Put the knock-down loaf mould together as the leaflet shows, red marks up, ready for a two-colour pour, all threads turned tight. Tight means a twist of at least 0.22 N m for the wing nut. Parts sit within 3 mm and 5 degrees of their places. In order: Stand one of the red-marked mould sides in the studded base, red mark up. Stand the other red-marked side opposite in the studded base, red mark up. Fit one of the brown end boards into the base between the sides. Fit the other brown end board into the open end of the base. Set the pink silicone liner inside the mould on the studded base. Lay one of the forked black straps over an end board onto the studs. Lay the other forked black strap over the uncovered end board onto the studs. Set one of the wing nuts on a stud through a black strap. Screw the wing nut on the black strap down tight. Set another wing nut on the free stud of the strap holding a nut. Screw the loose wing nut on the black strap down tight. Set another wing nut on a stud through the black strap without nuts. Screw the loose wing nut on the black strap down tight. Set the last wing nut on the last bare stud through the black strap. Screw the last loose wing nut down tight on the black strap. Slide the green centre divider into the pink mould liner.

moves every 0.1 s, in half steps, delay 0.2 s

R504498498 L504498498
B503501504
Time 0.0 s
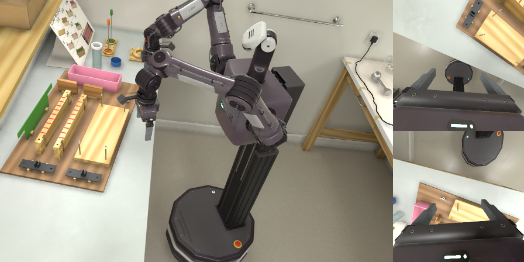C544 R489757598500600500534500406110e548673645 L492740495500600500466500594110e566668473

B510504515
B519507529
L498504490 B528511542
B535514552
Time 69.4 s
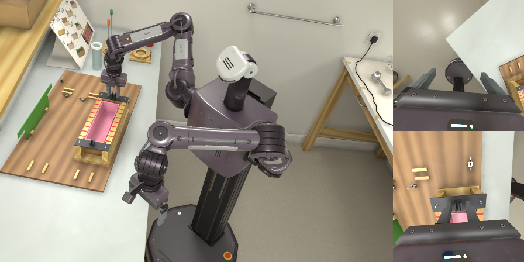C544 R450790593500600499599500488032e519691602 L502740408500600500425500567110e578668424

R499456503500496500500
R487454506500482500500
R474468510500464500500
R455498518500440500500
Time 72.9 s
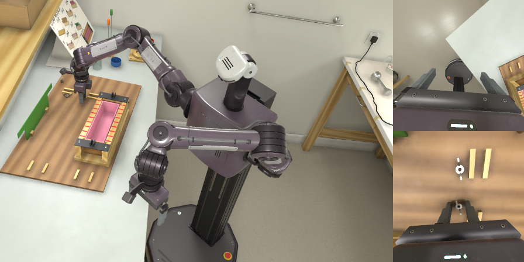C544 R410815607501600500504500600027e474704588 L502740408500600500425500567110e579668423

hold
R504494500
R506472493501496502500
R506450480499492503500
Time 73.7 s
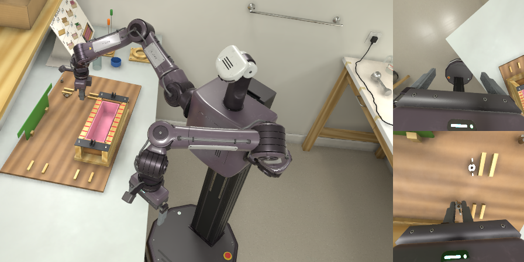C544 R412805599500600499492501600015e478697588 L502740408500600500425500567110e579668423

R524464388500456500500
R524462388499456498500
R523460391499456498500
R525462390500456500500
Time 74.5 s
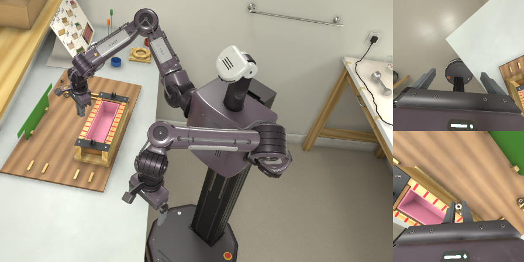C544 R421787550500600500432500573015e483681580 L502740408500600500425500567110e579668423

R523476391500456500500
R522490398498460501500
R517510426498472501500
R510524458498484501500
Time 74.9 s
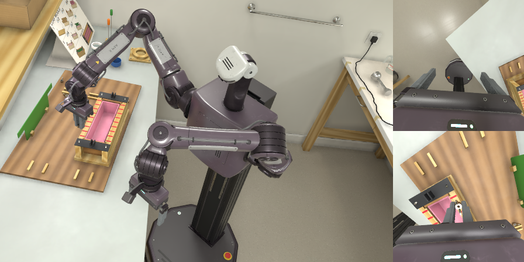C544 R426781525500600501411500546015e479678572 L502740408500600500425500567110e579668423

R505520482
R503510497
R503502501500500500500
hold
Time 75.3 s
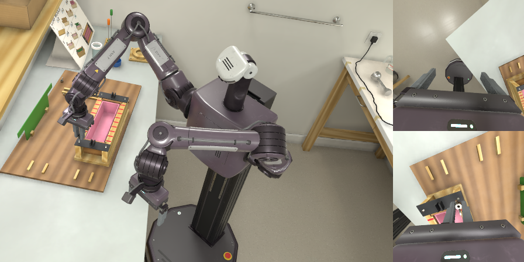C544 R428785516500600500407500536015e474679567 L502740408500600500425500567110e579668424

hold
hold
hold
R502502499
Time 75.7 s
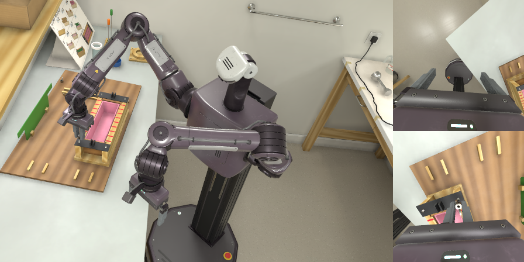C544 R428786516500600500407500536015e474679566 L502740408500600500425500567110e579668423

R500506496
R502506495
R502506495
R502508495
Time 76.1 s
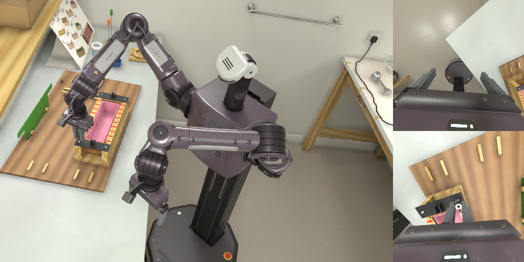C544 R427787516500600500407500536015e473680566 L502740408500600500425500567110e579668423

R501508497
R502508499
R503508501
R503508501
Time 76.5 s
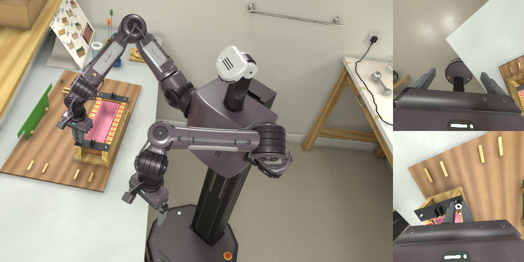C544 R427789515500600500407500536015e471681565 L502740408500600500425500567110e579668423

hold
R503498501
hold
hold
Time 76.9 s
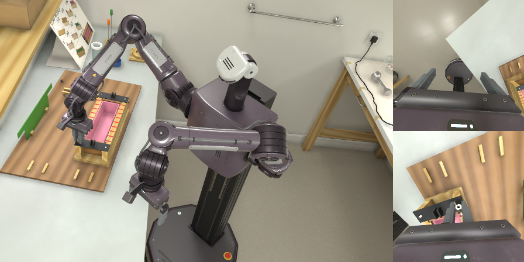C544 R427790515500600500407500536014e471681565 L502740408500600500425500567110e579668423

hold
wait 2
R503498501500546500500
R503500501500594500500
R503500501500608500500
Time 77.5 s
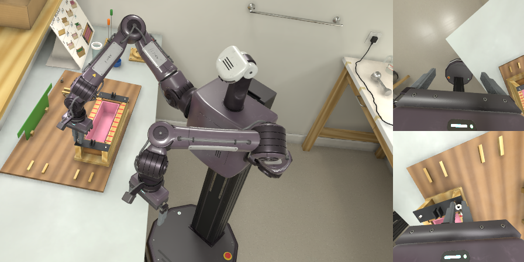C544 R427790515500600500413500550014e470682566 L502740408500600500425500567110e579668423

R503500501500608500500
R503500501500608500500
R504500500500608500500
R504500500500610500500
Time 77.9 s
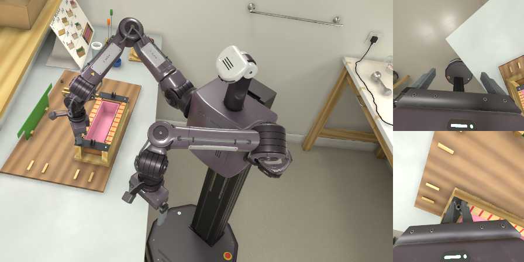C544 R427790515500600500478500598014e468689571 L502740408500600500425500567110e579668423

R504500500500610500500
R504500498500610500500
R504500498500602500500e496502495
R504500498500562500500
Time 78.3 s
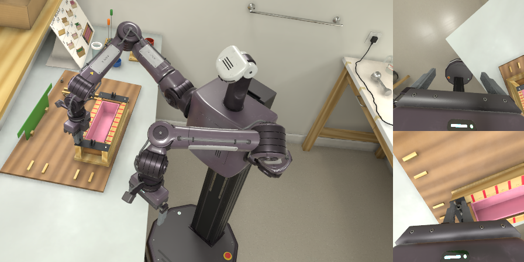C544 R427790516500600500550500587014e467694573 L502740408500600500425500567110e579668423

R504500498500520500500e500488491
hold
hold
R503498501500500500500
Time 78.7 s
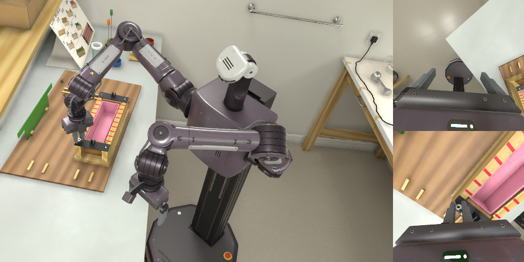C544 R427790516500600500579500562014e467694573 L502740408500600500425500567110e579668423

hold
hold
hold
R503498501
hold
hold
hold
R503498501500500500531
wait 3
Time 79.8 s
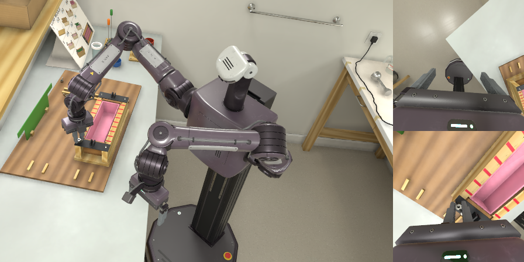C544 R427790516500600500579500561014e467694573 L502740408500600500425500567110e579668423

hold
hold
hold
R503492492
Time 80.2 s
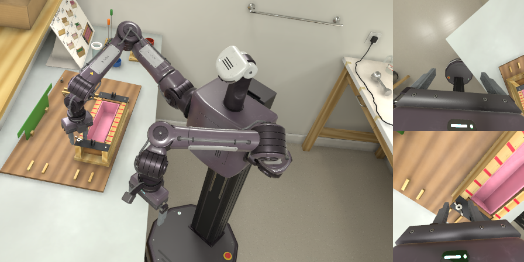C544 R427790516500600500579500561045e467694573 L502740408500600500425500567110e579668423

R501482478
R500482465
R499490454
R493498459
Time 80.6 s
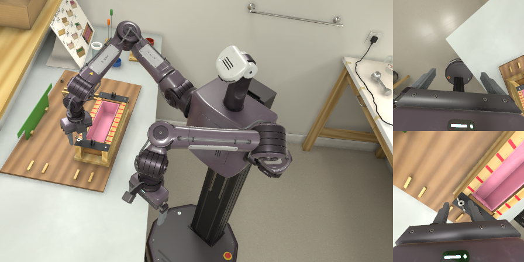C544 R426788512500600500579500561045e466692571 L502740408500600500425500567110e579668423

R480498470
R469498490
R466498513
R471498533
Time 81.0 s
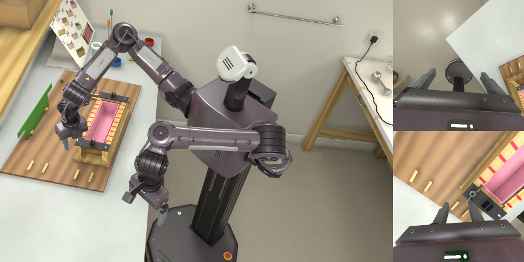C544 R423787505500600501579499561045e463690562 L502740408500600500425500567110e579668423

R479498547
R494498551
R512498547
R529498531
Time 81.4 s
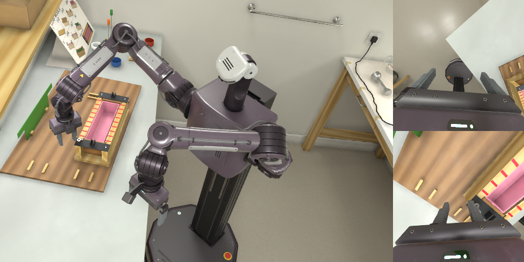C544 R417787512500600500579500561045e464691564 L502740408500600500425500567110e579668424

R540498511
R541498488
R536498468500498500500
R524498456
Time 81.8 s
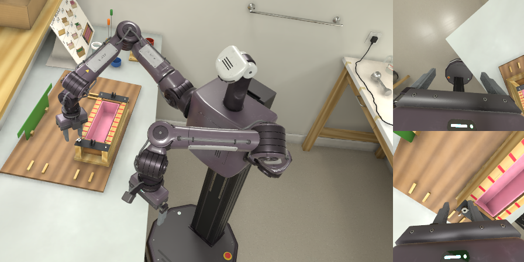C544 R422787517500600500579500561045e467693572 L502740408500600500425500567110e579668423

R510498449
R494498457
R478498470
R467498491
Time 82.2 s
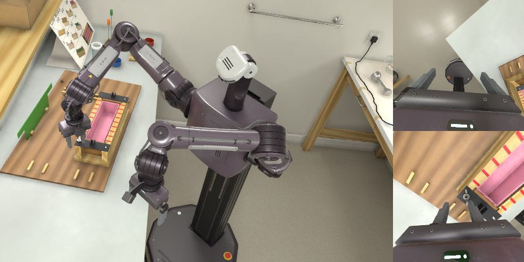C544 R426788507500600501578499562046e465691567 L502740408500600500425500567110e579668423

R464498514
R472498535
R482498548
R496498550
